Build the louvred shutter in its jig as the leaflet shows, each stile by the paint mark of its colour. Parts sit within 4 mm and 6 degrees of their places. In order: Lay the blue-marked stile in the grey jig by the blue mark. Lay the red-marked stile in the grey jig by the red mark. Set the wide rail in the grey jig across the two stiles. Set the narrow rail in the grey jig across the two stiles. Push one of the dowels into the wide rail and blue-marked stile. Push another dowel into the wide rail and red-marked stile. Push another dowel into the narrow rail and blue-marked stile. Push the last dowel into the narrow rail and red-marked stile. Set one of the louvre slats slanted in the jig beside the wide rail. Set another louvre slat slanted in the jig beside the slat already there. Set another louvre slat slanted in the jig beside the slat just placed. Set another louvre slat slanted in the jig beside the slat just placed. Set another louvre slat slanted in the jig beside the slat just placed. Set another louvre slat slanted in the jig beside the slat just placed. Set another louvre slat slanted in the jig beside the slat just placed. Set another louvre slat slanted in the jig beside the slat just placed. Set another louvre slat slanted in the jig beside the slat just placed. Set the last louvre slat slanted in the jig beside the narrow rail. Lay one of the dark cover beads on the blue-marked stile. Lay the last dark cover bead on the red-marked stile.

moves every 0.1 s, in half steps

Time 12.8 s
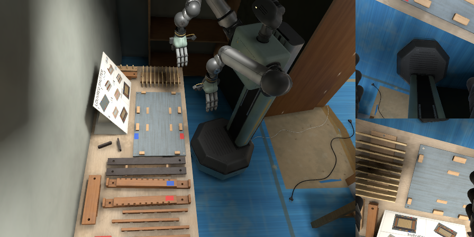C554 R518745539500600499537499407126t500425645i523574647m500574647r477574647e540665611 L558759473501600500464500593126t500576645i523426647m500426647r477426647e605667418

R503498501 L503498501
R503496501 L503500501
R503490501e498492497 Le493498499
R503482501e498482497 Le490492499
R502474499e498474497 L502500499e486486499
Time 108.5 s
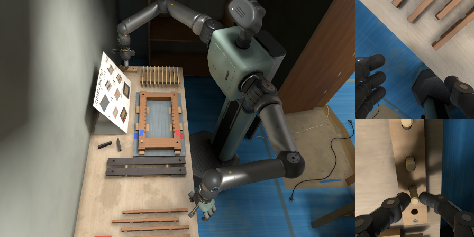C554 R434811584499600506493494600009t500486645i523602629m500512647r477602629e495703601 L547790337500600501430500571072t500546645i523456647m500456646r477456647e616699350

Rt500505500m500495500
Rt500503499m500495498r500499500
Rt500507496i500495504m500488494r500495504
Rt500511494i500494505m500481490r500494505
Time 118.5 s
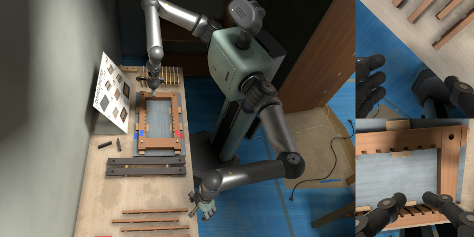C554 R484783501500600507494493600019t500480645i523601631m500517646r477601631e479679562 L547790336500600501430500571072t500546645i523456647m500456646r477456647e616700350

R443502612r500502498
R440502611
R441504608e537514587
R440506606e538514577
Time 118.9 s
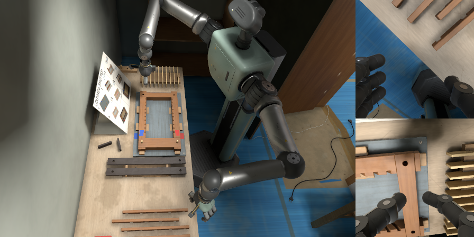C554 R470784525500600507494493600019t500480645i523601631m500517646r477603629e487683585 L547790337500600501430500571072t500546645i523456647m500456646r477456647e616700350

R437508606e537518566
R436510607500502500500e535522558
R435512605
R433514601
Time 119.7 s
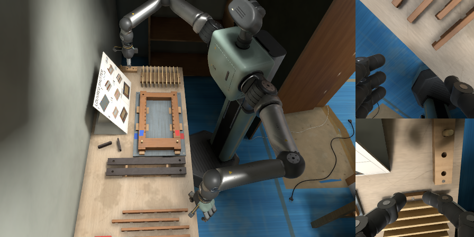C554 R440792569500600507495494600019t500480645i523601631m500517646r477603629e496692601 L547790337500600501429500571072t500546645i523456647m500456646r477456647e616699350

R426540573499502503500e476530477
R436548561e471528468
R449546544e469528465
R469538526e476530470
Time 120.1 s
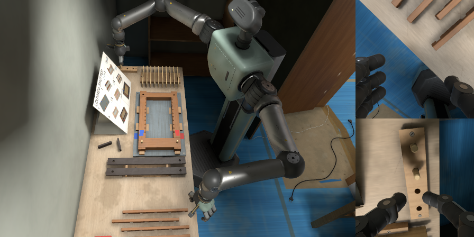C554 R425801582500600506496494600019t500480645i523601631m500517646r477603629e491698595 L547790337500600501429500571072t500546645i523456647m500456646r477456647e616699350

R483526511e486526483
hold
R502500499
hold
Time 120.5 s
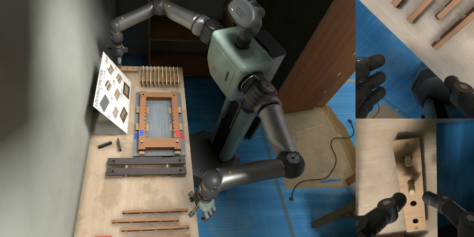C554 R423805584499600506496494600019t500480645i523601631m500517646r477603629e489701594 L547790337500600501430500571072t500546645i523456647m500456646r477456647e616700350

hold
hold
hold
R503498498
hold
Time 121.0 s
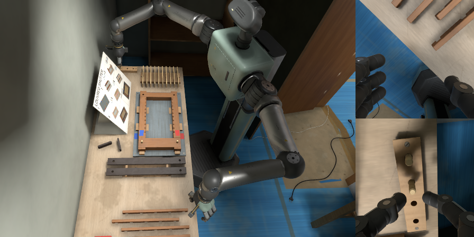C554 R423805584499600506496494600019t500480645i523601631m500517646r477603629e489701594 L547790337500600501430500571072t500546645i523456647m500456646r477456647e616700350

R502498499
hold
hold
R503506501500498500500
R503512501500496500500
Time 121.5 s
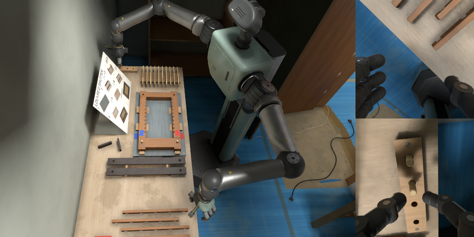C554 R423806583499600506495494600019t500480645i523601631m500517646r477603629e489701594 L547790337500600501430500571072t500546645i523456647m500456646r477456647e616700350

R503518501
R503520501500498500500t500502500i500502498m500499500
R501518502t500505500m500496500
R501514502
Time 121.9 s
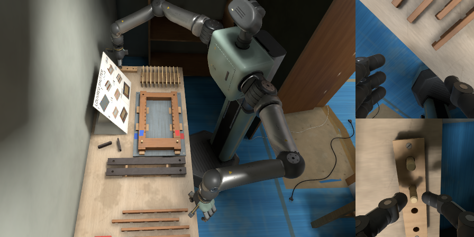C554 R423810584499600506493494600015t500483645i523600631m500515646r477603629e488703593 L547790337500600501430500571072t500546645i523456647m500456646r477456647e616700350

Rt500505500m500496500
Rt500505500m500496500
Rt500505500m500496500
Rt500505500m500496500
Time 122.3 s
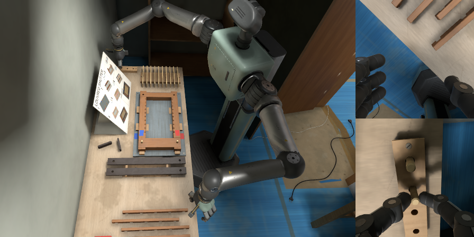C554 R423811584499600506493494600008t500487645i523600631m500512647r477603629e488704592 L547790337500600501430500571072t500546645i523456647m500456646r477456647e616700350

Rt500502499m500497499r500499501
Rt500506497i500500499m500489495r500496504
R503500501t500511494i500497503m500482491r500494505
Rt500512494i500494505m500482491r500494505
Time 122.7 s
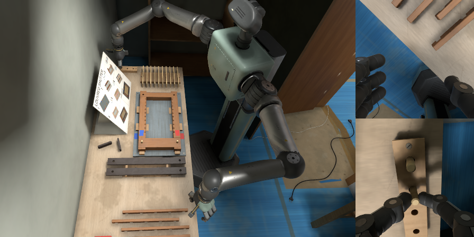C554 R423811584499600506493494600005t500488644i523597634m500511646r477599632e488704592 L547790337500600501429500571072t500546645i523456647m500456646r477456647e616700350

Rt500512495i500494505m500482492r500494505
Ri500494505r500494505
Ri500495504r500494505
Rr500494505
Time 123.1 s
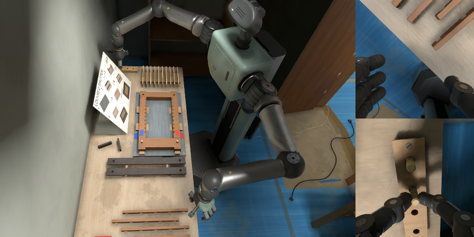C554 R423811584499600506493494600004t500489644i523591639m500511646r477592638e488704592 L547790337500600501430500571072t500546645i523456647m500456646r477456647e616700350

hold
hold
R503486501
R503472501i500499501
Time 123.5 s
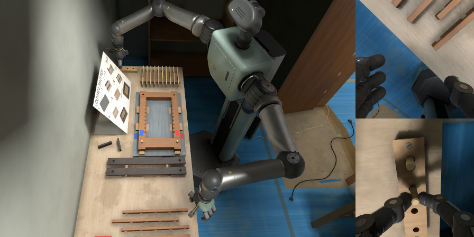C554 R423809583499600506493494600004t500489644i523590640m500511646r477588641e489704593 L547790337500600501430500571072t500546645i523456647m500456646r477456647e616700350

R505458497
R510448492
R522444474
R537450456502500499500
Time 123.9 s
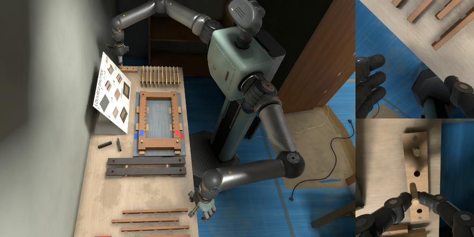C554 R426799580499600506493494600004t500489645i523588641m500511646r477588641e491699596 L547790337500600501430500571072t500546645i523456647m500456646r477456647e616700350

R555464438
R567476424
R576484419503500501500e510488510
R579490420
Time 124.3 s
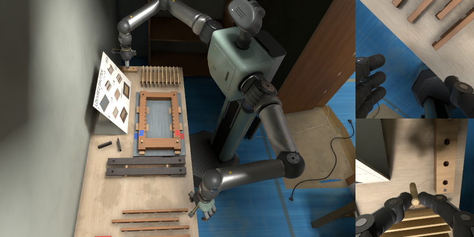C554 R441794563498600508493492599004t500489645i523588641m500511646r477588641e495697600 L547790337500600501430500571072t500546645i523456647m500456646r477456647e616700350

R582492418
R582494418
R578498418500500500500
R571500413
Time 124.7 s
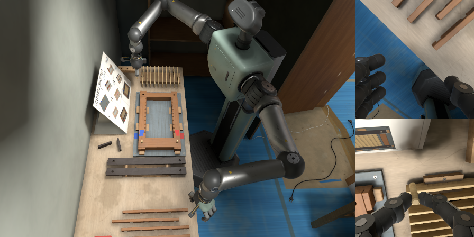C554 R458793545498600509493491599004t500489645i523588641m500511646r477588641e494696599 L547790337500600501429500571072t500546645i523456647m500456646r477456647e616700350

R560504407502502499500e457488444
R550506404e450486422
R535514410
R522520424500500500500
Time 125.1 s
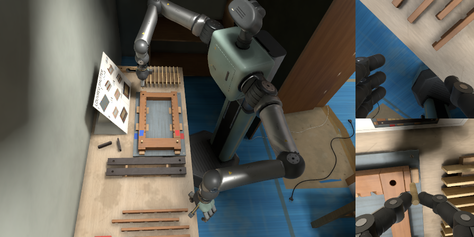C554 R467796525498599510494490599004t500489645i523587641m500511646r477588641e484694585 L547790336500600501430500571072t500546645i523456647m500456646r477456647e616699350

R510520449
R502518471
R501512490
hold
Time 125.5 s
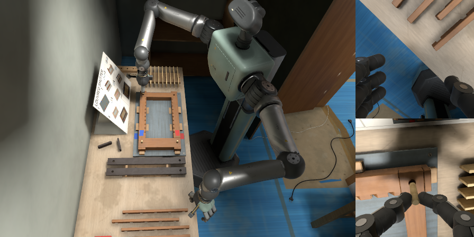C554 R468799519498599510494490599004t500489645i523587641m500511646r477588641e480696577 L547790336500600501430500571072t500546645i523456647m500456646r477456647e616699350

hold
hold
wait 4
R499500503
hold
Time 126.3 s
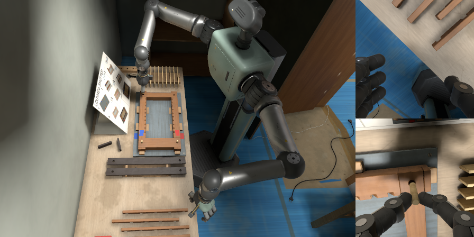C554 R468799519498599510494490599004t500489645i523587641m500511646r477588641e480696577 L547790336500600501429500571072t500546645i523456647m500456646r477456647e616699350

hold
hold
R504500503500498500500
R504502503499496498500
R501506502
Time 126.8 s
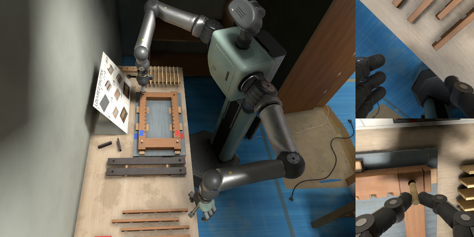C554 R468800519499599510493490599004t500489645i523587641m500511646r477588641e480696577 L547790336500600501430500571072t500546645i523456647m500456646r477456647e616699350

R501510502499498498500
R501510502
R501508502
R501508502
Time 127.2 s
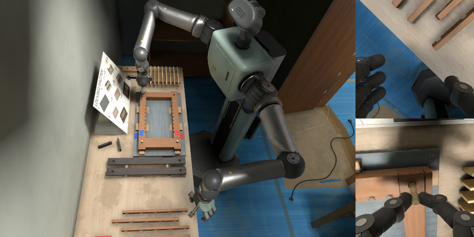C554 R468802519499600510492490599004t500489645i523587641m500511646r477588641e480697577 L547790336500600501430500571072t500546645i523456647m500456646r477456647e616699350

R503510501
R503510501
R502510503
R502510503
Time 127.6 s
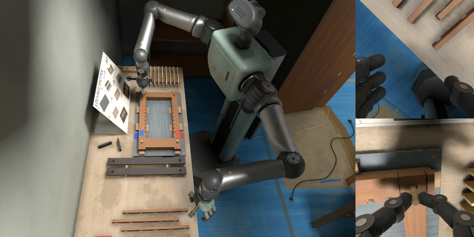C554 R468804519499600510492490599004t500489644i523587641m500511646r477588641e480699576 L547790336500600501430500571072t500546645i523456647m500456646r477456647e616699350

R501510502
R501508502
R501508502
R501510502
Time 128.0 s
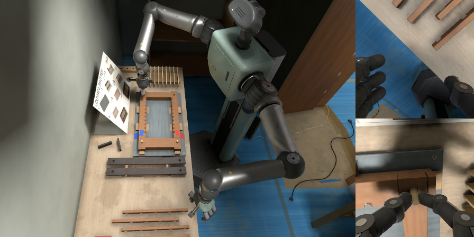C554 R468806519499600510492490599004t500489645i523587641m500511646r477588641e480700576 L547790336500600501430500571072t500546645i523456647m500456646r477456647e616699350

R501510502
R501508502
hold
hold
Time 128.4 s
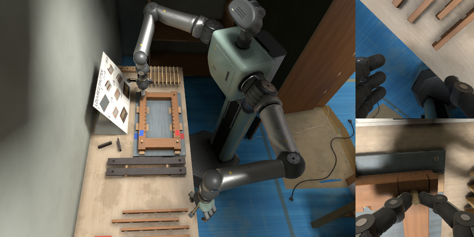C554 R468808519499600510492490599004t500489644i523587641m500511646r477588641e480701575 L547790336500600501429500571072t500546645i523456647m500456646r477456647e616699350

Rt500508497m500486494r500501499
Rt500503499m500495498r500501500
Rt500499500i500501500m500501500
Rr500501499
Rt500498500
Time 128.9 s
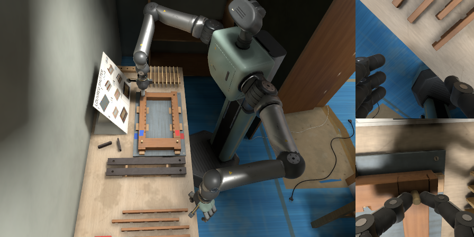C554 R468808519499600509492490599007t500489644i523587641m500514647r477587641e480701575 L547790336500600501430500571072t500546645i523456647m500456646r477456647e616699350

Rm500500499r500499501
Rt500495500i500499501m500502499r500498502
Rt500492501i500505497m500504500r500505497
Rt500490501i500509493m500505500r500509494
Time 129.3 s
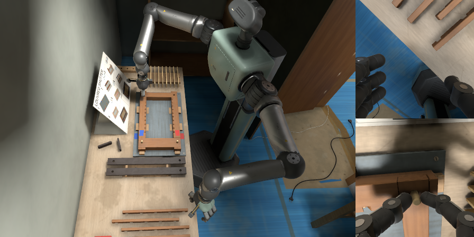C554 R468808519499600510492490599010t500487643i523589640m500515646r477587641e480701575 L547790336500600501430500571072t500546645i523456647m500456646r477456647e616699350

Rt500490502i500507495m500503501r500508495
Rt500490502m500501500r500510492
R503500501t500491502i500510492
R503498501t500491502i500508493r500507494
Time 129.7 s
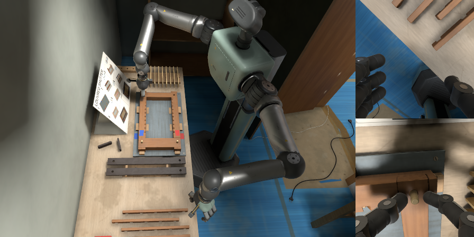C554 R468808519499600510492490599019t500481644i523596635m500518646r477598634e480701575 L547790337500600501430500571072t500546645i523456647m500456646r477456647e616699350

R501488502t500493502i500507494r500505496
R501474502t500495502
R495456512500504500500t500501501i500504496
R484446525500510500500t500504500i500502498
